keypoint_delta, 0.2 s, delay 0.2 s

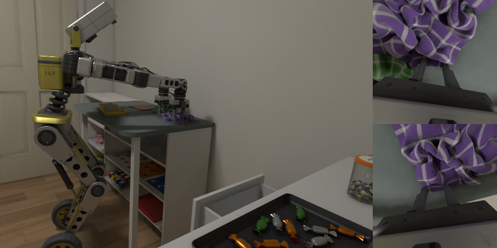R -25 319 1465, 0 100 0, 84 0 55, 40. L -131 321 1611, 0 100 -1, -65 0 -76, 41. Base. Camera 1142, 2 23 97, 100 -7 0

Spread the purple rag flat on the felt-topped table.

R500507501500500500500499500 L500506500 B500500500
